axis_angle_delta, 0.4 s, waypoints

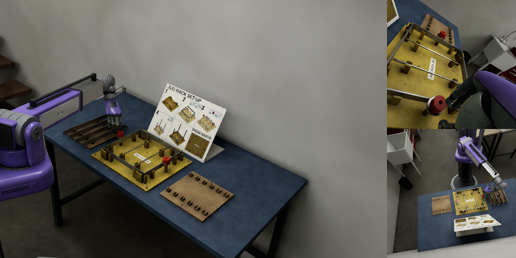R 542 335 115, 1 0 -100, -6 -100 0, 27, tips 15 26 122, 21 67 123, 4 68 123, -13 67 120, -28 70 107. Base. Camera -5 -1280 1105, 46 73 -50, 87 -49 9

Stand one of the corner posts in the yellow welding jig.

position: -2.7 6.1 -2.3; rotation: -0.01 0.00 1.00 17.9; gripper: 1.4; thumb: 0.1 1.1 -0.3; index: 0.0 -0.8 -0.1; middle: 0.0 -0.5 -0.1; ring: 0.0 -0.1 0.0; little: 0.0 -0.3 0.0
base: 0.0 0.0 0.0
